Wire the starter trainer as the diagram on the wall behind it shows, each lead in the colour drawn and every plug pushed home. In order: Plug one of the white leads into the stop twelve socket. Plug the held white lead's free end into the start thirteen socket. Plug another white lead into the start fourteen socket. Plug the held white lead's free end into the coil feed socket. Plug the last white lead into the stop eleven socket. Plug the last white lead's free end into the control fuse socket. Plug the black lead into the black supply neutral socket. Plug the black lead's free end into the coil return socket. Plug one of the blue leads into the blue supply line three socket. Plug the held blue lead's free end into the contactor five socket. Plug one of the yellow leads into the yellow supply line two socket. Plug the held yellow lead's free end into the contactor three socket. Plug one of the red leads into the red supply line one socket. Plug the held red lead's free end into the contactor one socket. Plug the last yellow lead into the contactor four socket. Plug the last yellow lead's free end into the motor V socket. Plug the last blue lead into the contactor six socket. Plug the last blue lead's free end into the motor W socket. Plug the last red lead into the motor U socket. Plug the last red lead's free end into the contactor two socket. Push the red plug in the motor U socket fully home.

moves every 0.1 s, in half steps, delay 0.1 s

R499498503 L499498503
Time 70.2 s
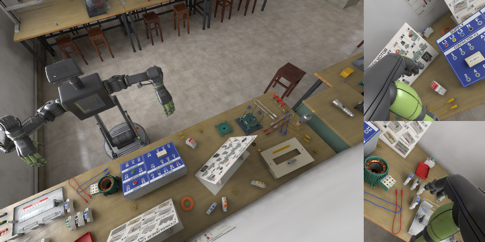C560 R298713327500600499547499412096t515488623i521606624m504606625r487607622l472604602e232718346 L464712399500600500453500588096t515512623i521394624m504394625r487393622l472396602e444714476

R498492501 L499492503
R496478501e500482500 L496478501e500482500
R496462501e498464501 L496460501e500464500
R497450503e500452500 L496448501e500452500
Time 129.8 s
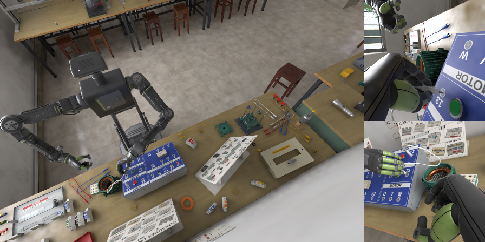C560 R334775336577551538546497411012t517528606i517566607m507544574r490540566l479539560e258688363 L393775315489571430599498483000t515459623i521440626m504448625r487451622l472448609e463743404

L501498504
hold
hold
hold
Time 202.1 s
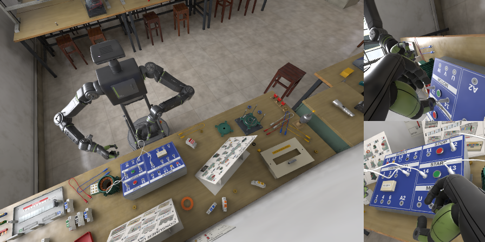C560 R377773353577551538546497411012t517528607i518566608m506543574r490541566l479539560e272749406 L425761366501557418597480487025t515473624i521433625m504433626r488433622l472431609e501741451

hold
hold
hold
hold
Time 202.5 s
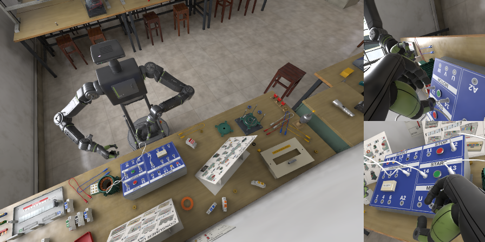C560 R377773353577551538546497411012t517528607i518566608m506543574r490541566l479539560e272749406 L425761366501557418597480487025t515473624i521433625m504433626r488433622l472431609e501741451

hold
hold
hold
hold
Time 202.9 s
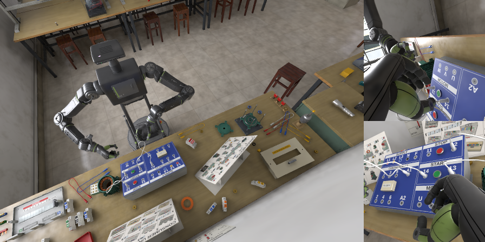C560 R377773353577551538546497411012t517528607i518566608m506543574r490541566l479539560e272749406 L425761366501557418597480487025t515473624i521433625m504433626r488433622l472431609e501741451

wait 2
Lt500502501i500498501m500501499
Lt500510502i499487503m501511492r500506497l501502500
Lt500524502i497474502m501522475r501519484l504515494
Lt500533499i495469498m502521461r502528463l507529476
Lt500529496i495475495m501511464r502521455l506528459
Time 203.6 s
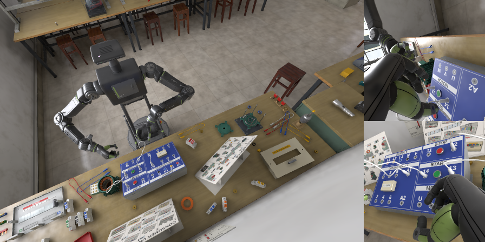C560 R377772353577551538546497411012t517528607i518566608m506543574r490541566l479539560e272749406 L425761366501557418597480487042t515489627i519413628m505451608r488447611l475441606e501741451

Li498487496r501507467l502514461
Lt500507498i498493498m501501490r501500484l500502478
Lm500501494r500498494l500497492
Li499497499m500500495r500499495l501499496
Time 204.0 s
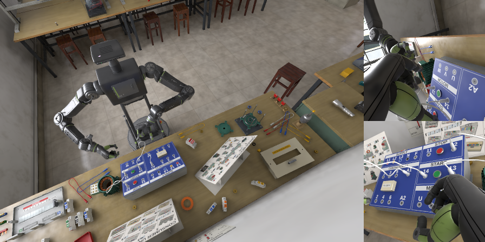C560 R377772353577551538546497411012t517528607i518566608m506543574r490541566l479539560e272749406 L425761366501557418597480487071t515512623i515396624m506457577r490460570l478461563e501741451

Rt500501500i500499500 Lt500499501i500502501
R510488505489492500500t500502499i500498499 L513494501502488506500t500489501i500516501
R524470506473480502500t500505498i500495498m500500498r500500498l500500498 L533488496506470515500i500511501l500500499
R535458508462470502500t500502499i500498499m500501500r500500499l500500499 L547486493507458523500t500487501i500512500
